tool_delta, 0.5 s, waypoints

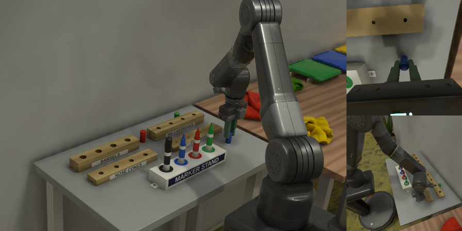R 282 922 1743, 0 100 0, 69 0 72, 20. Base. Camera 960, 4 44 90, 100 -8 0

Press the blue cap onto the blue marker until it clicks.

R500500474500500502489 B500500500
